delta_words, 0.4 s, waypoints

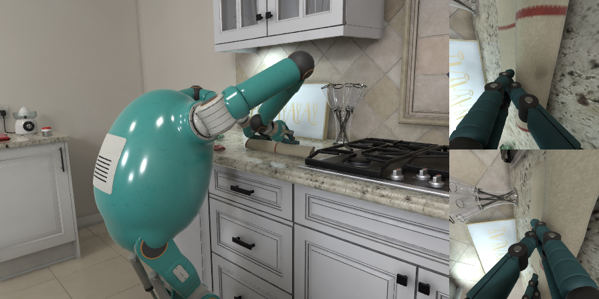R 290 251 1546, 70 35 62, -26 94 -24, 0, tips 0 21 144, 12 19 157, -12 19 157. L 173 288 1660, 56 68 48, -52 74 -43, 0, tips 0 -25 141, 12 -25 157, -12 -24 158. Base. Camera 1242, -1 19 98, 100 3 0

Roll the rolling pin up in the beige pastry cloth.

R down 1 tipaway 0t500515490i500490498m500491499 L up 1 tipaway 0t500487491i500509499m500510499 B500500500
